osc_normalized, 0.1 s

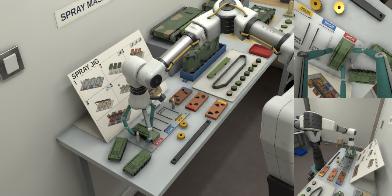R 542 102 831, -1 -2 -100, -18 98 -2, 72, tips 0 -43 199, 36 22 199, -36 21 199. Base. Camera -201 721 1745, 60 -52 -61, -69 -72 -5

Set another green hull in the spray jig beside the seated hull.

[0.001, 0.018, 0.081, 0.001, -0.002, 0.084, 0.16, 0.000, -0.008, 0.000, 0.011, -0.001, 0.000, -0.012, 0.005, 0.002, 0.000, 0.000, 0.000]
